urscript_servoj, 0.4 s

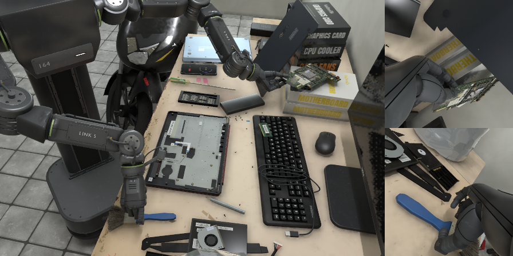R joints 81 2 -107 61 47 -73 108, 645 -3 30, 10 4 -99, 84 -54 7, 25, tips 13 13 90, 14 66 92, 5 36 62, -8 34 55, -18 33 50. L joints 51 82 -74 91 12 -60 -77, 490 667 132, 53 83 19, -10 -16 98, 0, tips 13 -36 104, 20 -45 105, 5 -45 105, -8 -35 47, -18 -35 43. Torso joints 643. Camera 1103 -155 798, -60 40 -69, 56 83 1
servoj([1.4124, 0.0354, -1.8667, 1.0575, 0.8201, -1.2748, 1.8881]) # right
rq_move(175) # right
set_thumb([0.013, 0.013, 0.090]) # right
set_index([0.014, 0.066, 0.092]) # right
set_middle([0.005, 0.036, 0.062]) # right
set_ring([-0.008, 0.034, 0.055]) # right
set_little([-0.018, 0.033, 0.050]) # right
servoj([0.8838, 1.4378, -1.2989, 1.5879, 0.2078, -1.0450, -1.3436]) # left
rq_move(255) # left
set_thumb([0.013, -0.036, 0.104]) # left
set_index([0.020, -0.045, 0.105]) # left
set_middle([0.005, -0.045, 0.105]) # left
set_ring([-0.008, -0.035, 0.047]) # left
set_little([-0.018, -0.035, 0.043]) # left
set_torso([0.643])

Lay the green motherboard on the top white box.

servoj([1.4125, 0.0361, -1.8667, 1.0586, 0.8200, -1.2750, 1.8885]) # right
set_thumb([0.014, 0.013, 0.090]) # right
servoj([0.8699, 1.4446, -1.3067, 1.5772, 0.2197, -0.9975, -1.3529]) # left
set_thumb([0.019, -0.071, 0.082]) # left
set_index([0.016, -0.028, 0.096]) # left
set_middle([0.003, -0.025, 0.092]) # left
